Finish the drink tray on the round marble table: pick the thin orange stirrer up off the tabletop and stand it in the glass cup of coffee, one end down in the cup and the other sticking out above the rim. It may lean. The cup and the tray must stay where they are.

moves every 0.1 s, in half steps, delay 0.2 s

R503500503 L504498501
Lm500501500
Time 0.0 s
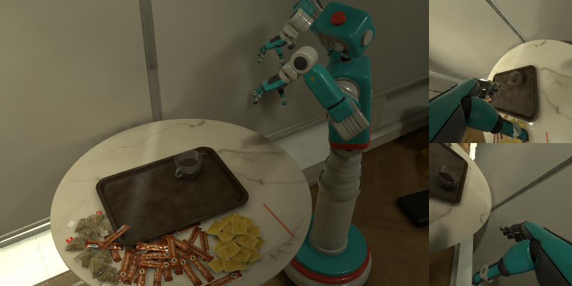C538 R544689589500600500403500526063t510492581i514569582m503570583r492570580l481569568e580664634 L537683523500600500597500474064t510508581i514431582m503430583r492430580l481431568e587684500

Li499500500m500513499r500507501l500501501
L501500501t500500499i497500499m500529490r500528496l501516505
R503498500 Li496500498m501536475r501542478l504536497
Lt500500498i497500498m501527471r502534465l505541479
Lr501516471l503526470
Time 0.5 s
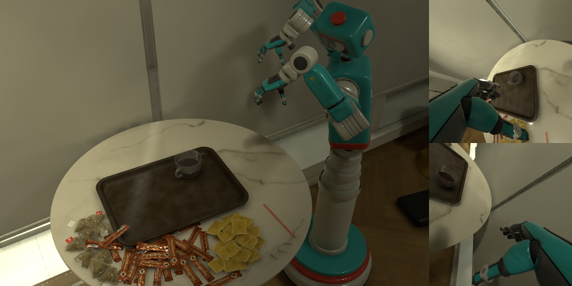C538 R544689589500600500403500526063t510492581i514569582m503570583r492570580l481569568e580664634 L536683523500600500597500474052t510507581i511432582m503459573r492458576l483449572e587684500

Ll501508475
Lm501501495l500500490
Lr500500498
R504494501 L504492501l501500499
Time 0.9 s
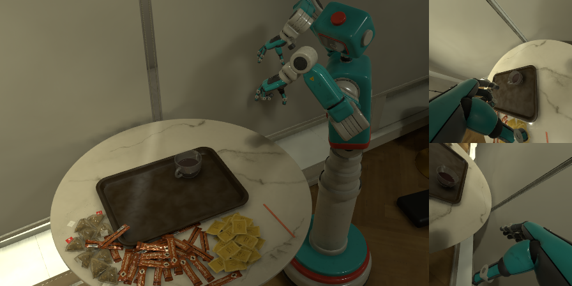C538 R544689589500600500403500526063t510492581i514569582m503570583r492570580l481569568e580664634 L536683523500600500597500474046t510507579i510431580m504471552r493474547l486475542e587684500

R504478501e487496499 L506478503m500500499e501478501
R506460503e482484499 L506462503r500500499e503462500
R504452501e484474496 L504452501r500500499l500500499e506450500
R503454503e489470495 L503452500r500500499e504448501
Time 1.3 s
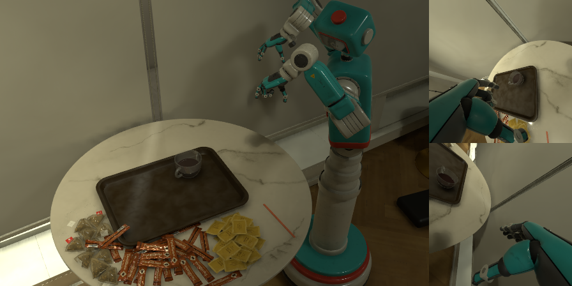C538 R544684589500600500403500526063t510492581i514569582m503570583r492570580l481569568e579662634 L537678523500600500597500474046t510507579i510431580m504471549r493474545l486475541e588680501

R501460501e490472496 L501458501r500500499e503454500
R501474501e490480499 L500474503e500470497
R500492503e492496500
hold
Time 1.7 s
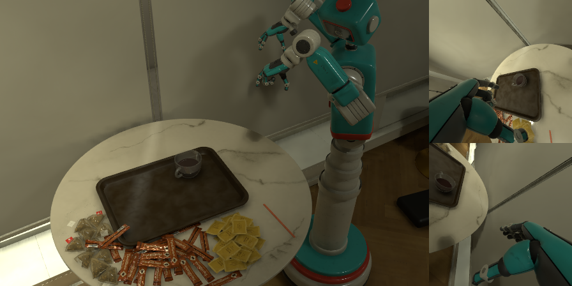C538 R544676589500600500403500526063t510492581i514569582m503570583r492570580l481569568e577656634 L537670523500600500597500474046t510507579i510431580m504471549r493474544l486475540e589671501

hold
R504496501
hold
L506500500t500499499i500502498
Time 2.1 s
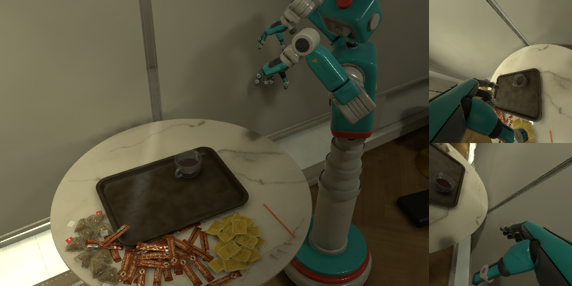C538 R544676589500600500403500526063t510492581i514569582m503570583r492570580l481569568e576656634 L536670523500600500597500474046t510507579i510431580m504471549r493474544l486475540e588670501

L509518487500494500500t500492496i500511493
L513536474500486500500t500488493i500511493
L516542471500484500500t500489494i500511495e482566484
L515538475497486500500t500491496i501509498e502544489
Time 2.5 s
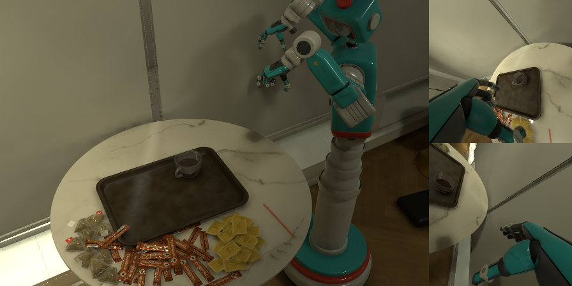C538 R544676589500600500403500526063t510492581i514569582m503570583r492570580l481569568e576656634 L538674520500600500598500479034t510500576i510441575m504471549r493474544l486475540e587677498

L514534480497488500500t500491498i501511499e536516490
L516536477500488500500i500505500
L516542471500486500500t500496500i500505500
L520560458500478500500t500499500
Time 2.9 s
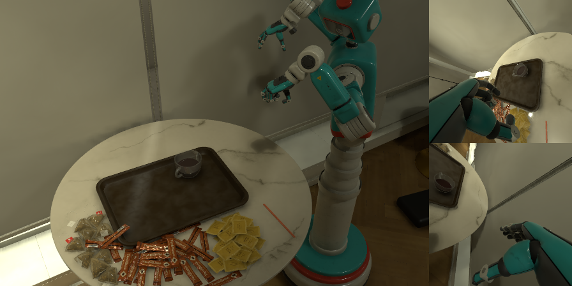C538 R544676589500600500403500526063t510492581i514569582m503570583r492570580l481569568e576656634 L540682515500600500599500488018t510489572i511452573m504471549r493474544l486475540e593682496

L525578447500472500500t500499500
L529588440500468500500t500497499i500503499l500499499
L531592438500468500500t501489497i502510496m500500499r500500498l500500499
L528592438500468500500t501497500i501503499m499500500r500500499
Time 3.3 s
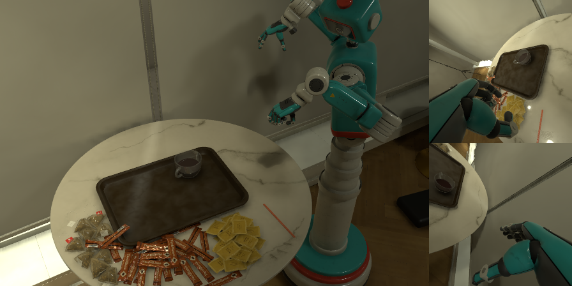C538 R544676589500600500403500526063t510492581i514569582m503570583r492570580l481569568e576656634 L544697504500600500600500507014t510487572i511455573m504471549r493474544l486475540e610684497

L528590438500468500500t501491498i501507497m500500499r500500499l500500499
L528590441499468499500t500503501i499494502m500500501r500500501l500500501e529518510
L528592441499468499500t500503501l500500501e519524506
L528592441500468500500m500500501
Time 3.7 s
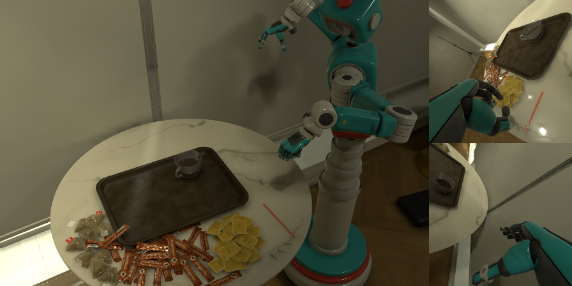C538 R544676589500600500403500526063t510492581i514569582m503570583r492570580l481569568e576656634 L550717491500600500595500530003t511479570i512461570m504471548r493474543l486474539e620687500

L528590441500468500500
L527584448499472499500
L521572457499476499500
L515554470500482500500
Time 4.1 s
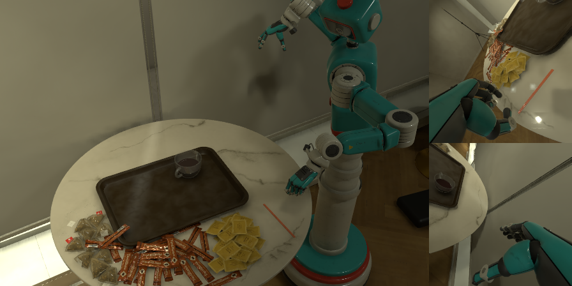C538 R544676589500600500403500526063t510492581i514569582m503570583r492570580l481569568e576656634 L555736479501600500587499550011t511484572i511455573m504471549r493474544l486475540e622692501

L511534483500488500500
L505516494500494500500
hold
hold
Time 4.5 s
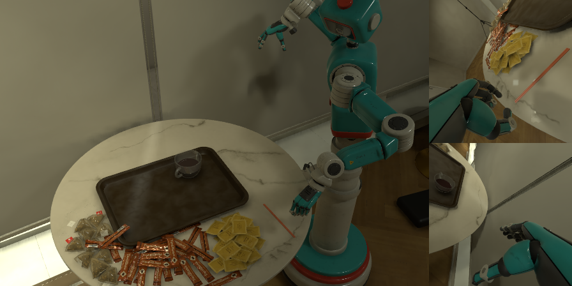C538 R544676589500600500403500526063t510492581i514569582m503570583r492570580l481569568e576656634 L557744474501600500581499558011t511484572i511455573m504471549r493474544l486475540e621695501

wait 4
L504496501
hold
hold
hold
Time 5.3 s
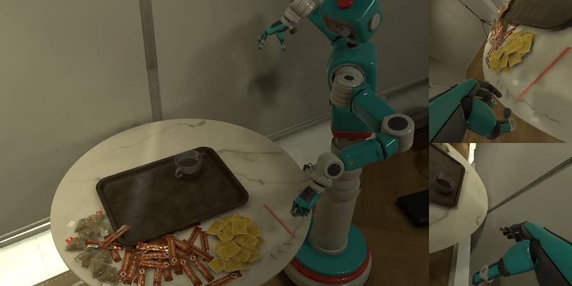C538 R544676589500600500403500526063t510492581i514569582m503570583r492570580l481569568e576656634 L557744474501600500581499558011t511484572i511455573m504471549r493474544l486475540e621695501

L489516503e484516493
Re497504497 L475534504e470526488
L468548502
L469554501
L479550502
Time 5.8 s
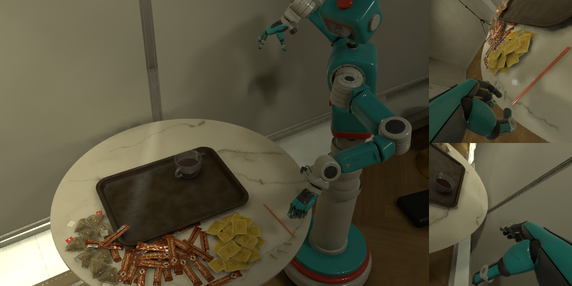C538 R544676589500600500403500526063t510492581i514569582m503570583r492570580l481569568e576657634 L553749475501600501581499558011t511484572i511455573m504471549r493474544l486475540e616698499

L487540502500502500500
L496526502
L501516501
L503508503
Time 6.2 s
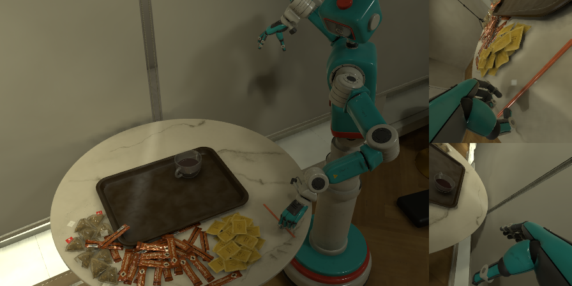C538 R544676589500600500403500526063t510492581i514569582m503570583r492570580l481569568e576657634 L549759475501600501582499557011t511484572i511455573m504471549r493474544l486475540e611702498

L501504501
hold
hold
hold
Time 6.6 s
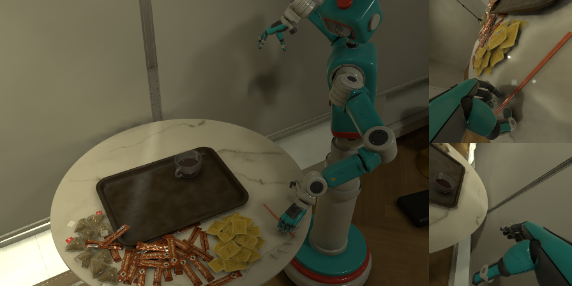C538 R544676589500600500403500526063t510492581i514569582m503570583r492570580l481569568e576657634 L549761475501600501582499557011t511484572i511455573m504471549r493474544l486475540e610702498

L504500501
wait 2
Lt500493500i500504500
hold
Li500504501
Lt500498500i500504501
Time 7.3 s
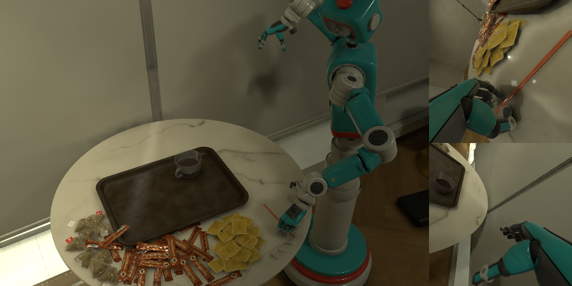C538 R544676589500600500403500526063t510492581i514569582m503570583r492570580l481569568e576657634 L549761475501600501582499557005t511479572i511457572m504471549r493474544l486475540e610702498

Li500504501
Li500505500
Lt500498500i500505500
Lt500497500i500505500
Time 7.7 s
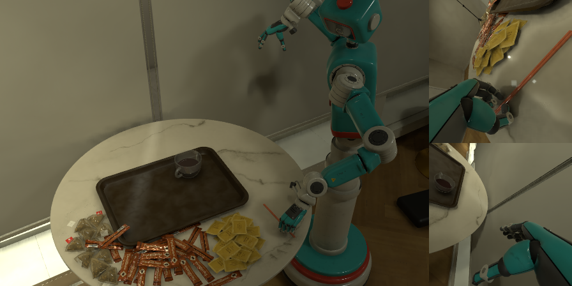C538 R544676589500600500403500526063t510492581i514569582m503570583r492570580l481569568e576657634 L549761475501600501582499557001t511477572i512461573m504472549r493474544l486475540e610702498

L501500501t500497500i500504500
Lt500499499i500502499l501500499
Lt501498498i501502498m500500498r500500498
Ll501500498
Lt501497499i501503499m500500498
Lm500500498r500500498
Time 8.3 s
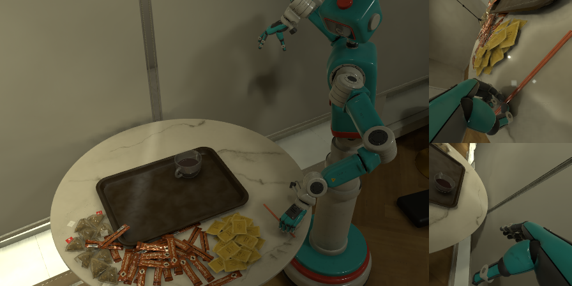C538 R544676589500600500403500526063t510492581i514569582m503570583r492570580l481569568e576657634 L549761475501600501582499557000t511476572i512464572m504471548r493474543l486475539e610702498

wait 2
L503496503
L503494503i500503499r500499499l500499499
L501488501
L501482501
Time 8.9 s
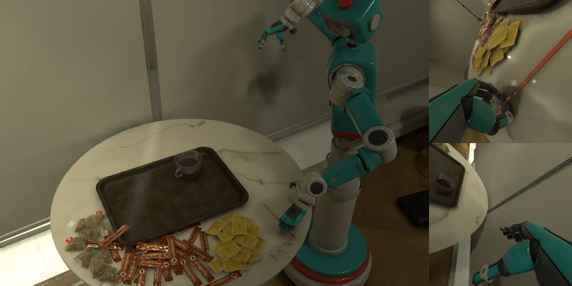C538 R544676589500600500403500526063t510492581i514569582m503570583r492570580l481569568e576657634 L549761475501600501582499557000t511476572i513464573m504471546r493474541l486475537e610702498

L501472501t500498499i500502499
L501464501
L501456501
L504454501e511494502
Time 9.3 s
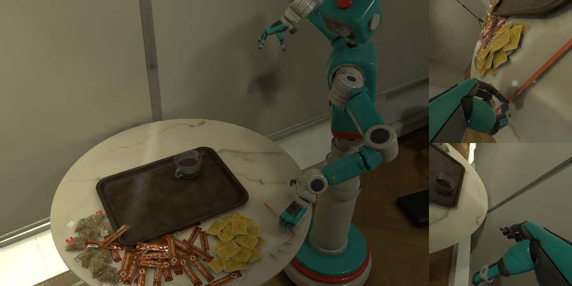C538 R544676589500600500403500526063t510492581i514569582m503570583r492570580l481569568e576657634 L549757475501600501582499557000t511476572i512464573m504471546r493473540l486474537e611700498

L504460501e507494501
L503468503
L501480501
L501490501
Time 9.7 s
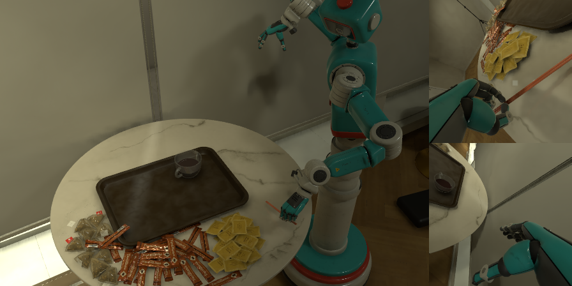C538 R544676589500600500403500526063t510492581i514569582m503570583r492570580l481569568e576657634 L549749475501600501582499557000t511476572i512464573m504471546r493473540l486474537e614698498

hold
Lr500500501
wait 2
L495482506
L486462512
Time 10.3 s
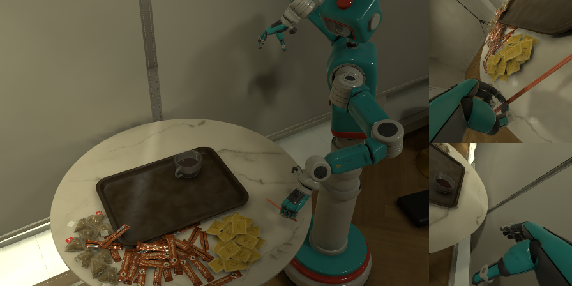C538 R544676589500600500403500526063t510492581i514569582m503570583r492570580l481569568e576657634 L549747475501600501582499557000t511476572i512464573m504471546r494473541l486474537e614697498

L472442524497500500500
L460432534494500500500
L446428543492500500500
L434428553492500500500
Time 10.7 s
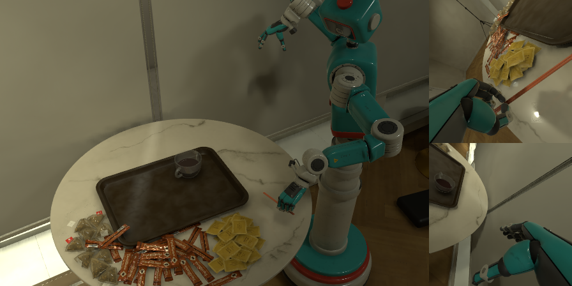C538 R544676589500600500403500526063t510492581i514569582m503570583r492570580l481569568e576657634 L544738478501600499582499557000t511476572i512464573m504471546r494473541l486474537e611695497

L425434559490500499500
L420444562489500498500
L414456565490500499500
L412464568489502500500
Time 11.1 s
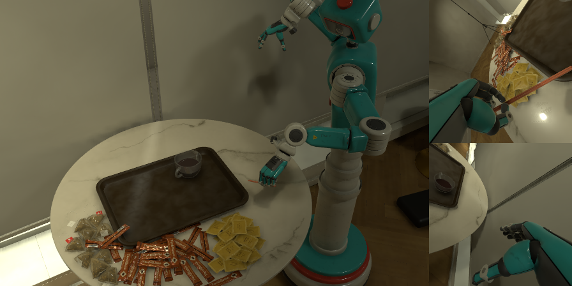C538 R544676589500600500403500526063t510492581i514569582m503570583r492570580l481569568e576657634 L530724488502600493582502557000t511476572i512464573m504471546r494473541l486474537e595692495

L412472571489502500500
L412480571490500499500
L410488569490500499500e393494556
L410494569489502500500e399492567
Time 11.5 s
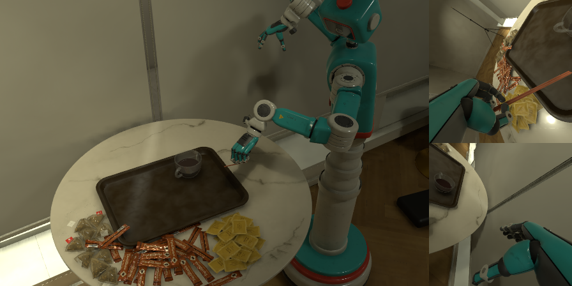C538 R544676589500600500403500526063t510492581i514569582m503570583r492570580l481569568e576657634 L511718502503599485582506557000t511476572i512464573m504471546r494473541l486474537e573691501

L421500563489502500500e415490571
L435504554492502500500
L453506538494500500500
L470506526497500500500
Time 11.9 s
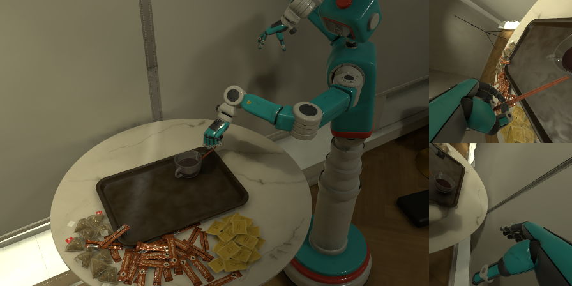C538 R543676589500600500403500526063t510492581i514569582m503570583r492570580l481569568e576656634 L493717515504597478583509556000t511476572i512464573m504471546r494473541l486474537e556689514

L488504513
L499500504499502501500
hold
hold
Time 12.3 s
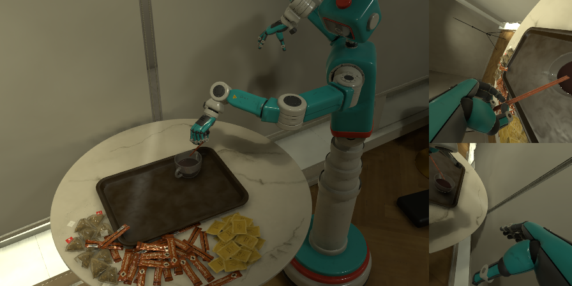C538 R544676589500600500403500526063t510492581i514569582m503570583r492570580l481569568e576656634 L487718520504597476583510555000t511476572i512464573m504471546r494473541l486474537e552690520

hold
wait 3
L506498503
hold
hold
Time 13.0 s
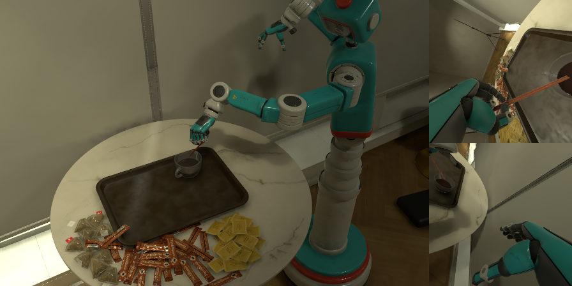C538 R544676589500600500403500526063t510492581i514569582m503570583r492570580l481569568e576656634 L487718520504597475583511555000t511476572i512464573m504471546r494473541l486474537e552690519

hold
L504512501503500503500
L503528500507500504500
L503542500510500507500
L503550500513500509500
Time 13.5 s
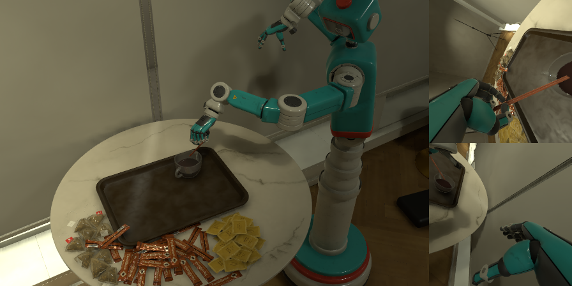C538 R544676589500600500403500526063t510492581i514569582m503570583r492570580l481569568e576656634 L487720520503597477583511555000t511476572i512464573m504471546r494473541l486474537e552691519

L500556503514500511500
L499554507513500509500
L497546509
L497536509
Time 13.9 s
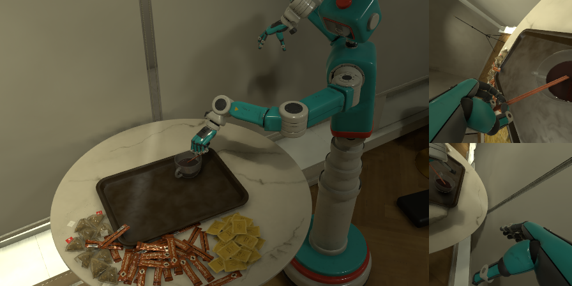C538 R544676589500600500403500526063t510492581i514569582m503570583r492570580l481569568e576656634 L486731520497599486582511556000t511476572i512464573m504471546r494473541l486474537e554696517

L497524509
L500516508
L502510507
L502506504
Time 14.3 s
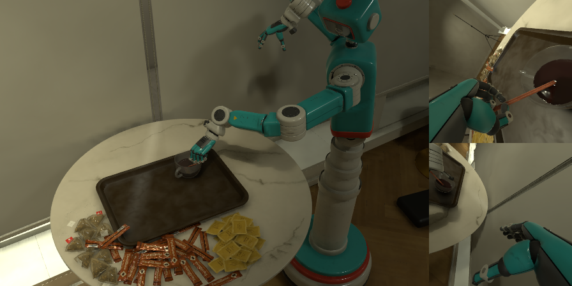C538 R544676589500600500403500526063t510492581i514569582m503570583r492570580l481569568e576656634 L485739522495599488582511556000t511476572i512464573m504471546r494473541l486474537e553698519

hold
hold
hold
L503500503t501498500
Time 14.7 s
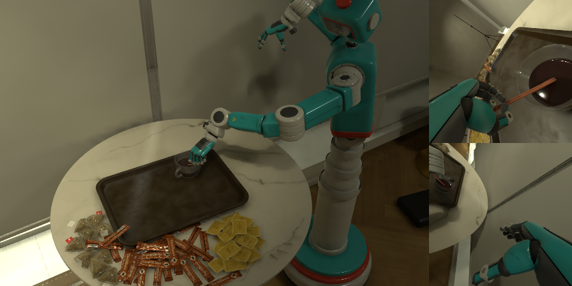C538 R544676589500600500403500526063t510492581i514569582m503570583r492570580l481569568e576656634 L484740522495599488582511556000t511476572i512464573m504471546r494473541l486474537e552699519

L503502506t500499500i500501500
L502502507t500501500i500499500
Lt500503500i500497500
Lt500505500i500495500
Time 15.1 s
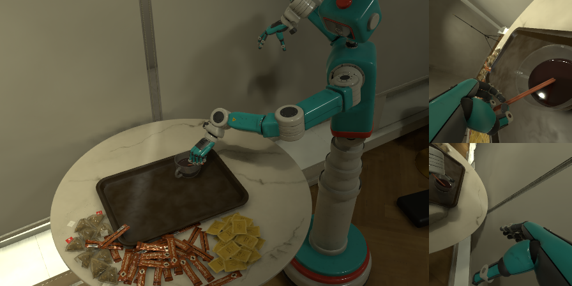C538 R544676589500600500403500526063t510492581i514569582m503570583r492570580l481569568e576656634 L484740523495599488582511556000t511476572i512464573m504471546r494473541l486474537e552699520

L504498501t500505500i499492500m500500501r500500501l500500501
Lt500504500m500500502
L503498503m500500503r500500501
L503490503r500500501l500500501
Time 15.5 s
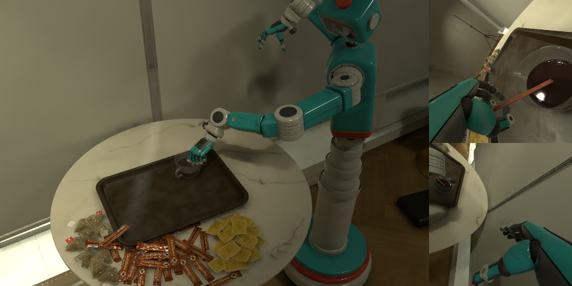C538 R544676589500600500403500526063t510492581i514569582m503570583r492570580l481569568e576656634 L484741523495599488582511556007t511481572i512458573m504472546r494473542l486474537e552699520

L506478503r500500501l500500501
L509460503r500500501
L513446504r500500501l500500501
L521432506l500501501
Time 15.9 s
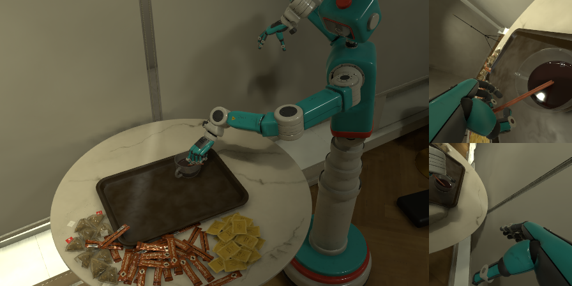C538 R544676589500600500403500526063t510492581i514569582m503570583r492570580l481569568e576656634 L484738523495599488582511556010t511483572i511455573m504472549r494473543l486474538e552698519

L531424507
L543422507
L547428506e519472477
L543442504
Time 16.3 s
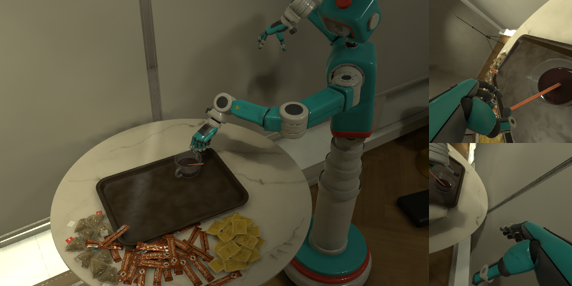C538 R544676589500600500403500526063t510492581i514569582m503570583r492570580l481569568e576656634 L489724524495599488582511556010t511483572i511455573m504472549r494473544l486474539e555693515

L534460505
L521480504
L509492503
hold
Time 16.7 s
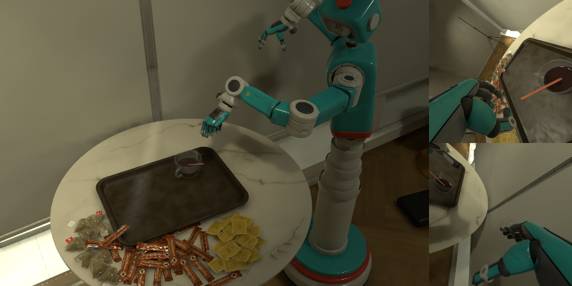C538 R544676589500600500403500526063t510492581i514569582m503570583r492570580l481569568e576656634 L496714525495599488582511556010t511483572i511455573m504472549r494473544l486475539e559689511

hold
hold
hold
hold
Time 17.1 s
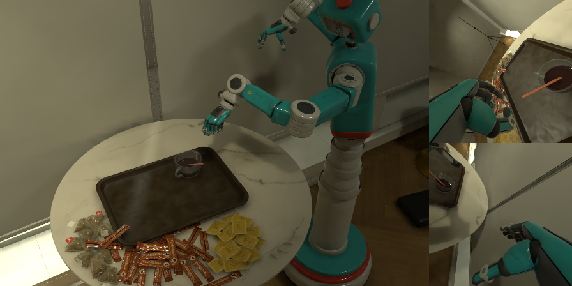C538 R544676589500600500403500526063t510492581i514569582m503570583r492570580l481569568e576656634 L496713525495599488582511556010t511483572i511455573m504472549r494473544l486475539e559689511

hold
hold
hold
hold
